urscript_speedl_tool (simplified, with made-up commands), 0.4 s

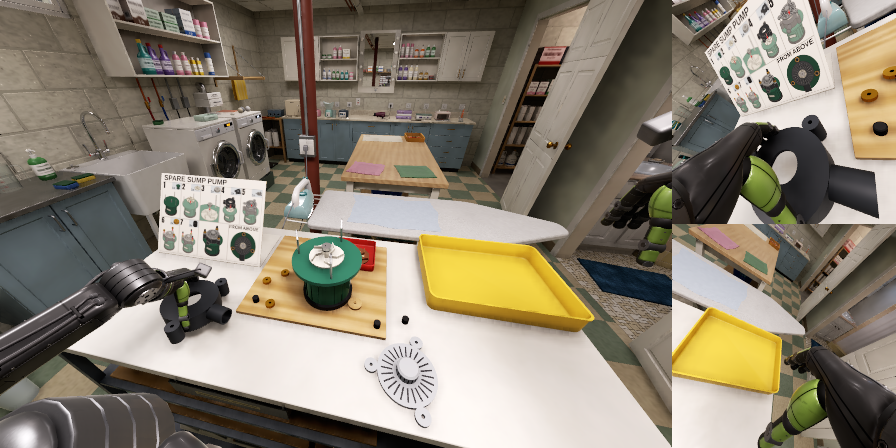R 471 215 291, 0 100 -1, 50 1 87, 96, tips 15 -12 123, 21 106 124, 4 106 125, -13 107 122, -28 104 102. L -378 489 380, -1 100 3, 36 4 -93, 96, tips 15 24 117, 22 -115 119, 4 -115 121, -12 -110 118, -27 -104 102. Base. Camera 1424, 0 55 84, 100 0 0

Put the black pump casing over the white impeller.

right: speedl(in_tool([0.000, 0.000, 0.000, 0.00, 0.00, 0.00]), a=5)
right: rq_move(0)
right: set_thumb([0.000, 0.000, 0.000])
right: set_index([0.000, 0.000, 0.000])
right: set_middle([0.000, 0.000, 0.000])
right: set_ring([0.000, 0.000, 0.000])
right: set_little([0.000, 0.000, 0.000])
left: speedl(in_tool([0.029, -0.003, -0.128, 0.02, 0.03, -0.05]), a=5)
left: rq_move(0)
left: set_thumb([0.000, 0.000, 0.000])
left: set_index([0.000, 0.000, 0.000])
left: set_middle([0.000, 0.000, 0.000])
left: set_ring([0.000, 0.000, 0.000])
left: set_little([0.000, 0.000, 0.000])
set_base([0.000, 0.000, 0.000])
